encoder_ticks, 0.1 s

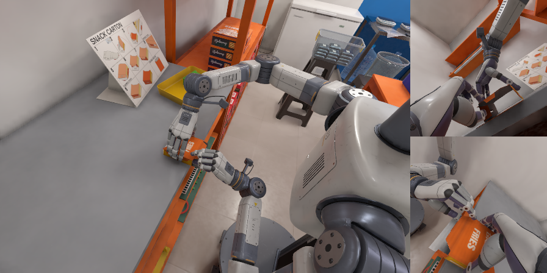R joints 81 32 -84 97 104 -61 -37, 496 -8 33, 0 0 -100, -11 99 0, 96, tips 14 -14 122, 21 102 125, 4 101 126, -13 100 122, -28 96 106. L joints 12 17 -72 115 -94 -81 80, 441 21 39, 95 16 -26, -26 -4 -97, 11, tips 13 -28 125, 15 -64 125, 6 -44 74, -10 -40 66, -22 -39 60. Torso joints 562. Base. Camera 282 397 579, 24 -65 -72, -88 -45 11
2974,2413,1088,3148,3233,1350,1627,96,14,-14,122,21,102,125,4,101,126,-13,100,122,-28,96,106,2183,2239,1227,3357,978,1121,2960,11,13,-28,125,15,-64,125,6,-44,74,-10,-40,66,-22,-39,60,562,0,0,2048

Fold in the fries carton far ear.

2972,2413,1088,3148,3234,1352,1625,85,14,8,127,21,89,128,4,97,126,-13,96,122,-28,98,106,2204,2240,1233,3344,1001,1127,2970,10,15,-29,125,15,-64,126,6,-43,74,-10,-40,66,-21,-39,60,562,0,0,2048
